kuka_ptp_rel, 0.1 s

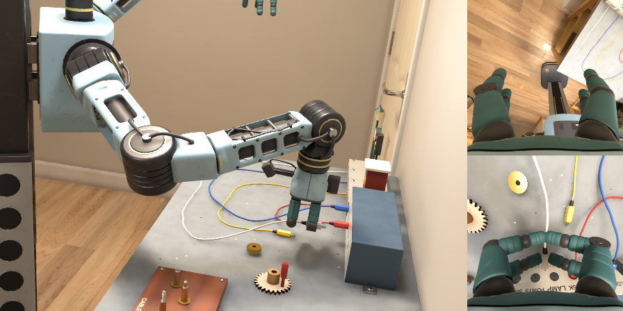R joints 28 70 -14 89 76 -105 -58, 440 -485 47, -1 7 -100, 46 89 6, 0, tips 19 -5 107, 19 6 108, -19 11 108, -19 -11 108. L joints 139 6 -134 37 -34 111 -68, 530 153 376, 0 0 -100, 0 -100 0, 112, tips 19 66 131, 19 -66 131, -19 -66 131, -19 66 131. Torso joints 636. Base. Camera -18 -1430 582, 29 89 -36, 96 -28 9

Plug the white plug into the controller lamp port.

R: PTP_REL {A1 1.04, A2 -1.09, A3 -0.57, A4 -2.11, A5 -0.54, A6 0.42, A7 -1.35}
L: PTP_REL {A1 0.08, A2 0.04, A3 0.01, A4 0.14, A5 0.01, A6 -0.03, A7 0.06}
